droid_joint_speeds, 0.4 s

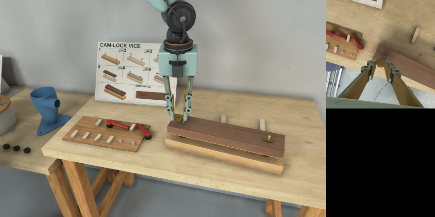R joints -27 51 88 0 41 107, 806 399 979, 0 0 -100, 98 17 0, 32. Torso joints 242. Camera 975 -330 1490, -25 80 -55, 96 27 -4

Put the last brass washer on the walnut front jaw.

[-0.03, 0.06, -0.12, 0.00, 0.06, 0.03, 0.87, 0.000]
